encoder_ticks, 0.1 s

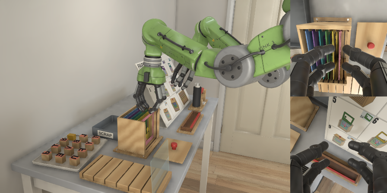R joints 18 -12 18 119 70 -136 102, 450 -236 180, 37 21 -91, 49 -87 0, 34, tips 18 -25 147, 18 25 147, -18 25 147, -18 -25 147. L joints -27 -4 50 62 130 133 156, 488 2 143, 6 0 -100, -100 2 -6, 12, tips 18 14 146, 18 -14 147, -18 -14 146, -18 14 146. Torso joints 804. Base. Camera 189 748 427, 37 -88 -29, -92 -39 1
2255,1914,2252,3401,2844,505,3207,34,18,-25,147,18,25,147,-18,25,147,-18,-25,147,1746,2004,2620,2752,3521,3558,3827,12,18,14,146,18,-14,147,-18,-14,146,-18,14,146,804,0,0,2048

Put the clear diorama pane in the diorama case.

2254,1913,2252,3403,2844,504,3207,34,18,-25,146,18,25,147,-18,25,147,-18,-25,147,1738,1910,2659,2863,3499,3540,3846,12,18,14,146,18,-15,147,-18,-14,146,-18,14,146,804,0,0,2048
